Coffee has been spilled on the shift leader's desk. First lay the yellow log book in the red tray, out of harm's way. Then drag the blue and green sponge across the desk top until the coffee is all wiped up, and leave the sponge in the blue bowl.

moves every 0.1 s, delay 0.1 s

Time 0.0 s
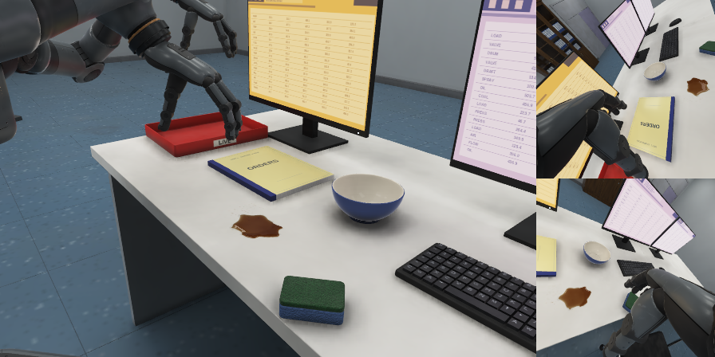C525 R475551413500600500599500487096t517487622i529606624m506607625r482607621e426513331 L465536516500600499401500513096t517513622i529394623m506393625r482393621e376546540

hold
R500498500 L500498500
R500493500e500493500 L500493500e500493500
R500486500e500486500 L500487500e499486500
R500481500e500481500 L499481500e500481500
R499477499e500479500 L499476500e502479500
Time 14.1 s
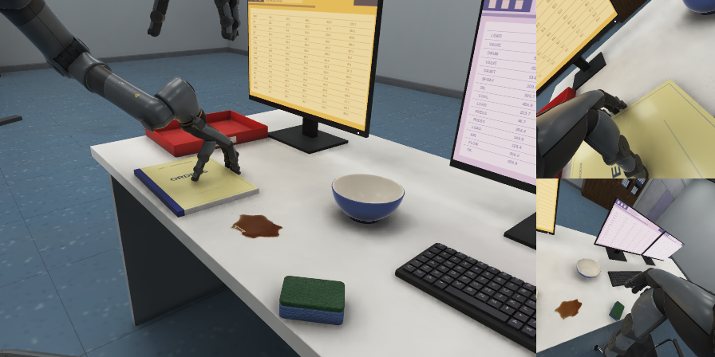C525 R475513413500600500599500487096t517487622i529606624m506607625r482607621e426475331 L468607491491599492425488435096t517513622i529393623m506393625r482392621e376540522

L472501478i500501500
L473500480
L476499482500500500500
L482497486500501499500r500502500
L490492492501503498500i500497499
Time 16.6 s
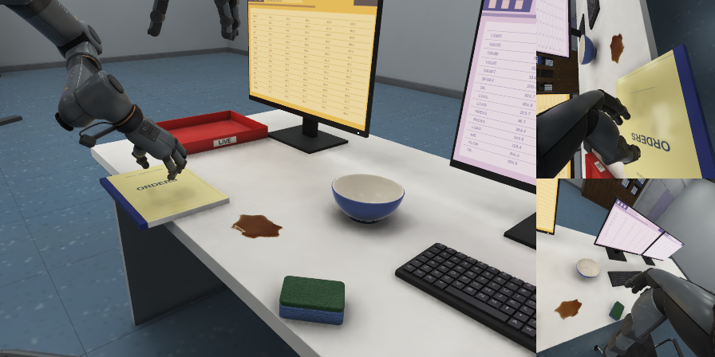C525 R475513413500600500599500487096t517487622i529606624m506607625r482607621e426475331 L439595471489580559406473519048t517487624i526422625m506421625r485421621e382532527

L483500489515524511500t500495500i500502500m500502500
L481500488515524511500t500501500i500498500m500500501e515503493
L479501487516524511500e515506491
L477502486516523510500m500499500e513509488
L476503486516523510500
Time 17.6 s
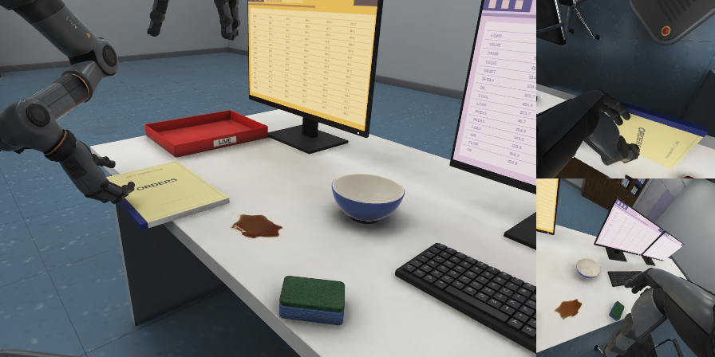C525 R475513413500600500599500487096t517487622i529606623m506607625r482607621e426475331 L416596457539536585467420550045t517484623i526422624m506422625r485421621e395541516

L488516495516522512500
L492519497516522511500e513503487
L493520499516522511500e514502488
L495520500515521511500
L495518500514519510500
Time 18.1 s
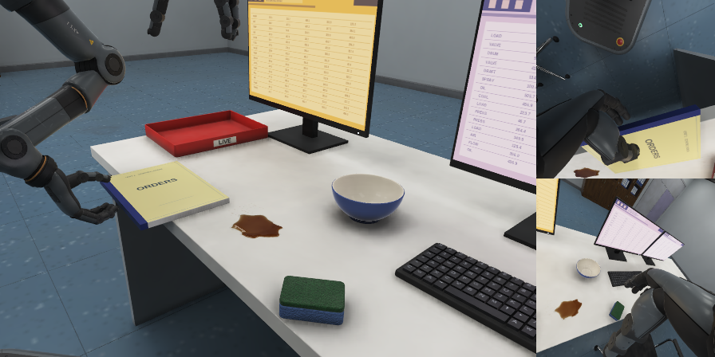C525 R475513413500600500599500487096t517487622i529606623m506607625r482607621e426475331 L412605454568523570503404528045t517484623i526422624m506422625r485421621e401544508

L497513499510515507500
L498508500506509505500
L499504500503504503500
hold
L500500500500500500500
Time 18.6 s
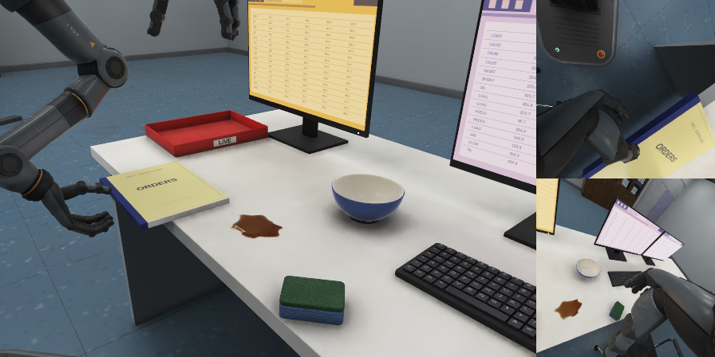C525 R475513413500600500599500487096t517487622i529606624m506607625r482607621e426475331 L411610454579521558517402512045t517484623i526422624m506422625r485421621e404545504

hold
Lt500497500i500502500m500503500r500503500
L503500502t500495500i500504500m500505500r500505500
L507500505t500495500i500504500m500505500r500505500
L512500509t500496500i500504500m500505500r500505500
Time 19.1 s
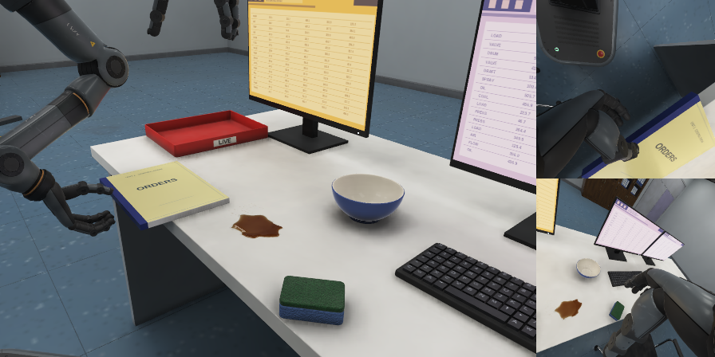C525 R475513413500600500599500487096t517487622i529606624m506607625r482607621e426475331 L412610454579521558517402512040t517481624i526425624m506425625r485425621e404544505

L517500512t500496500i500504500m500505500r500505500
L521501515t500496500i500504500m500505500r500505500
L522501515t500496500i500504500m500505500r500505500
L519501514t500496500i500504500m500505500r500505500
L516501511t500496500i500504500m500505500r500505500
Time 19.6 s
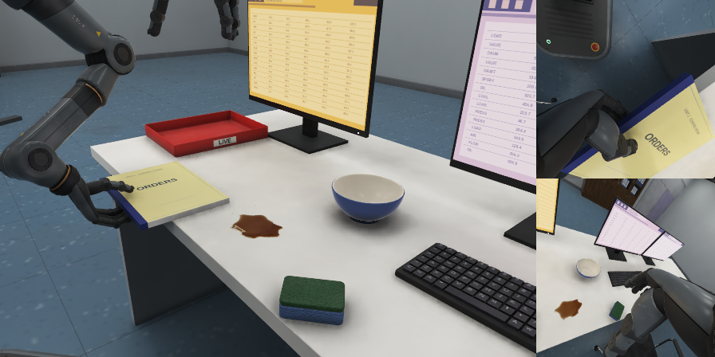C525 R475513413500600500599500487096t517487622i529606624m506607625r482607621e426475331 L422611462579521558517402512027t517476624i526431624m506433625r486432621e407538510

L511500507t500496500i500504500m500505500r500505500
L506500504t500496500i500504500m500505500r500506500
L502500502t500496500i500504500m500505500r500506500
Lt500495500i500504500m500505500r501506500
Lt500495500i500504500m500505500r500503500
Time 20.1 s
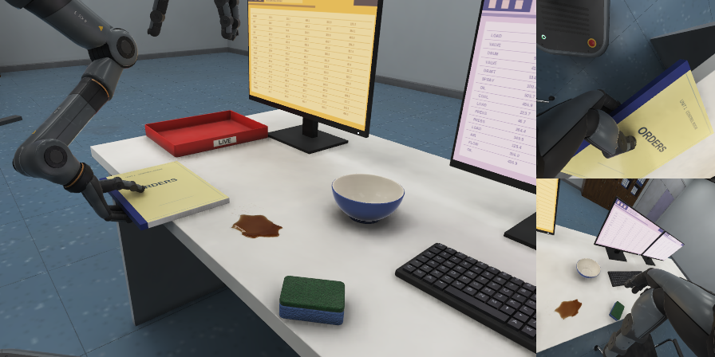C525 R475513413500600500599500487096t517487622i529606624m506607625r482607621e426475331 L426611465579521558517402512015t517470624i525437624m506440625r486440621e408535513

L500499500t500495500i500504500m500500499r500500499
L500497500t500500499i500504500
L501494501t500501499m500500499
L502486502t501488497i500506498m500507498r500503499
L504478502t502476492i499512495m500510497
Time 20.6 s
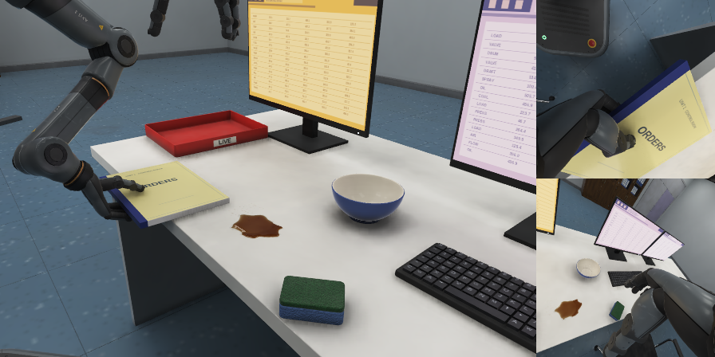C525 R475513413500600500599500487096t517487622i529606624m506607625r482607621e426475331 L426610465579521558517402512013t517468623i525439625m506439625r486439621e408534513

L505471503t504468487i499517493m500512495r500505498
L506466504t504471487m500512495e506481511
L509463506t504471487
L512463509501500498500r500503499
L516464513502500497500
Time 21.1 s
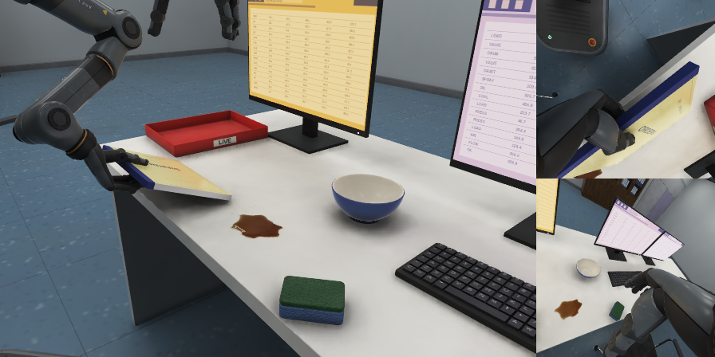C525 R475513413500600500599500487096t517487622i529606624m506607625r482607621e426475331 L430593468579522557518402513008t517466624i525441624m506441624r486442620e410525520

L520465515503499496500
L521467516503499496500
L520469515503500496500
L515477511
L509485507502500498500
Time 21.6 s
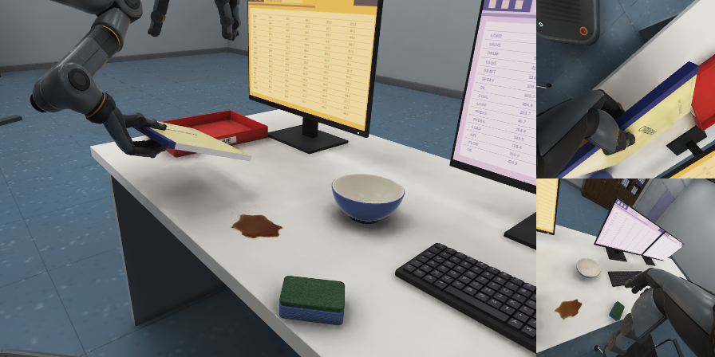C525 R475513413500600500599500487096t517487622i529606624m506607625r482607621e426475331 L441575476580516558513401509008t517466624i525441624m506441624r486442620e410510528

L504492503
hold
Lt504469486i499515494r500501500
hold
L500499501
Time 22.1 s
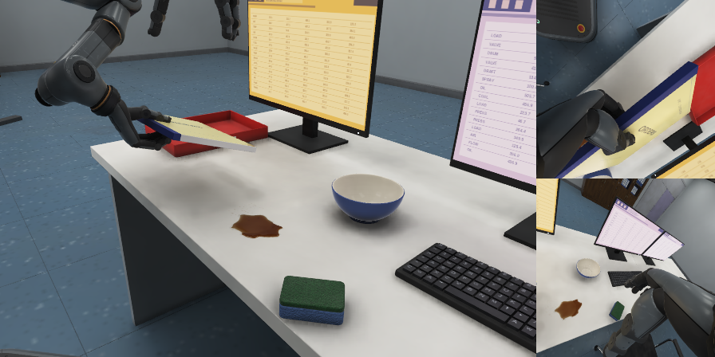C525 R475513413500600500599500487096t517487622i529606624m506607625r482607621e426475331 L443572477580515558512401509008t517466624i525441624m506441625r486441620e409507529

L501499505501497499500
L502499511501494498500
L503498520501490498500
L505498528501486499500
L506499533501483499500
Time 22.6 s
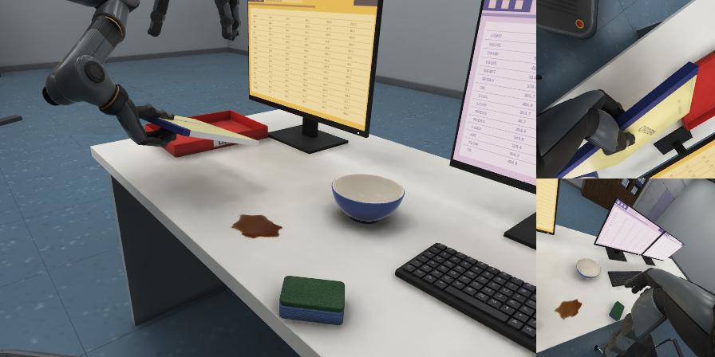C525 R475513413500600500599500487096t517487622i529606623m506607625r482607621e426475331 L444572484573514567511401509008t517466624i525441624m506441625r486441620e408505531

L506499535501482498500
L507498536501482498500
L507498536501483499500e496481505
L507498536501483499500e496483504
L507498535501482499500
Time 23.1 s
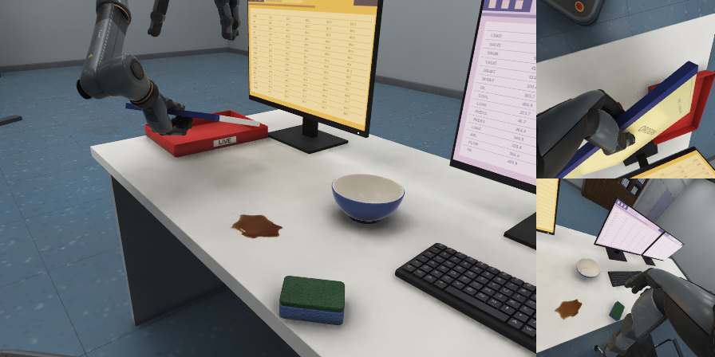C525 R475513414500600500599500487096t517487622i529606623m506607625r482607621e426475331 L447573505546513588507401512008t517466624i525441624m506441625r486441620e404496534

L507498536501482499500
L508498537501482499500
L507499536500482499500
L507500536499483498500
L507500536498483498500
